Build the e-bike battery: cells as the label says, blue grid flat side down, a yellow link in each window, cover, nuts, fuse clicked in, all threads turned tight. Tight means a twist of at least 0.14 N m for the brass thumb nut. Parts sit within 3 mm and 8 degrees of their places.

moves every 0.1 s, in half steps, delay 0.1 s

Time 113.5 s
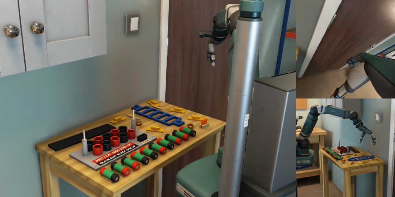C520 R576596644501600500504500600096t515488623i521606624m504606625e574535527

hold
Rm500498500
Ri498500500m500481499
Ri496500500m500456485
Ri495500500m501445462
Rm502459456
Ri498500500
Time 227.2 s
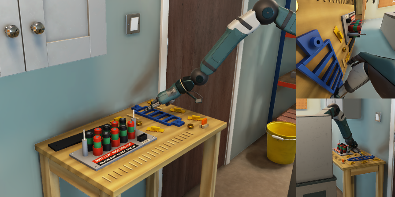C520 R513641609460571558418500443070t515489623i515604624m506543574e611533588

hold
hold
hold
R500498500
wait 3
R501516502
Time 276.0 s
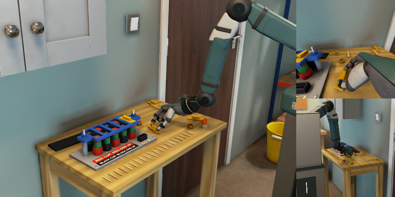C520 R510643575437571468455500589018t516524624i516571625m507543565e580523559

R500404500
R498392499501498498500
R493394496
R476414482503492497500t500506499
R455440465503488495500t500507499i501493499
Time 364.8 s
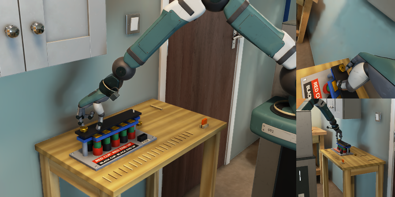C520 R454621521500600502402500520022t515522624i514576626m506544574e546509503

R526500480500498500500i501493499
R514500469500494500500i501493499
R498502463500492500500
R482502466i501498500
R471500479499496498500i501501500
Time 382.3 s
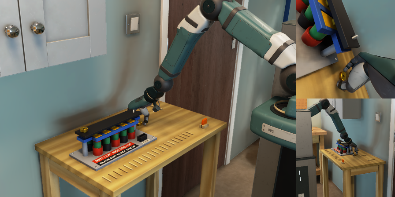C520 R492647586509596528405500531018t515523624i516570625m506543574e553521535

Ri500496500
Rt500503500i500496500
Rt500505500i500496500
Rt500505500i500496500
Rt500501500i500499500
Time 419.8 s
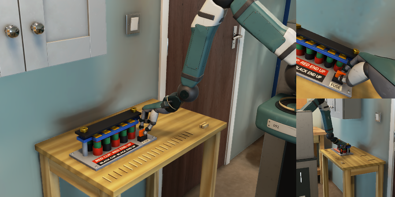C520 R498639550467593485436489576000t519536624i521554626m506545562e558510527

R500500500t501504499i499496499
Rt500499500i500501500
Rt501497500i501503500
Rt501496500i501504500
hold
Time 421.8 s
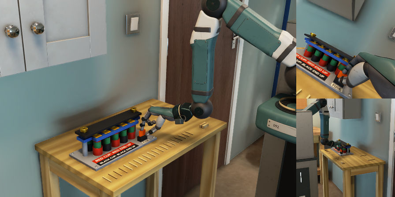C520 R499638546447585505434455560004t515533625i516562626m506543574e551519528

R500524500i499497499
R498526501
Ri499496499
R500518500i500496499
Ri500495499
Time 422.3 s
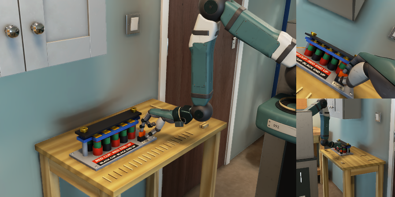C520 R499639546446584505434454560005t515533625i515563625m506543574e550521528

hold
Ri500494499
hold
R500516500
R500504500i500493499
R502490499
R505478496496500495500
R510468491496500493500t500495500i499501500
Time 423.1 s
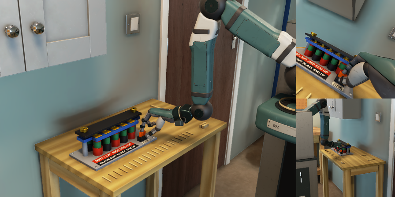C520 R499638546447585505434456560003t515533625i516559625m506543574e552518527

R523458479494498485500t500483500i499517501
R531452470492496479500i499519501
R534452467490496480500i500515500
R531456470491496482500
R523468477494498485500
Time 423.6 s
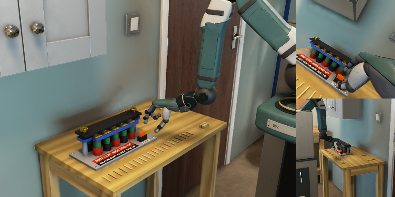C520 R506627540459591498427469561027t515517625i515575626m506543574e565500519

R515480485495498491500
R507492494
R501498498499500498500
hold
hold
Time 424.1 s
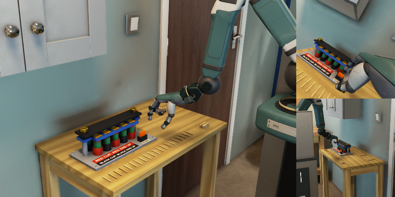C520 R509624537465593495425475561029t515516625i515577626m506543574e570497517

hold
hold
hold
hold
hold
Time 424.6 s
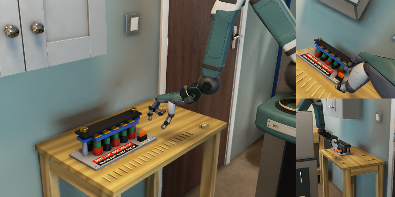C520 R509624537465593495425475561029t515516625i515577626m506543574e570497517

hold
hold
hold
hold
hold
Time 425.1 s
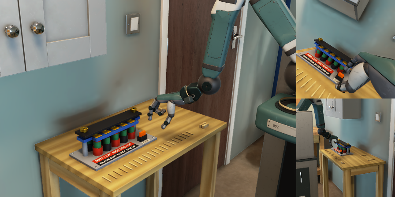C520 R509624537465593495425475561029t515516625i515577626m506543574e570497517

done
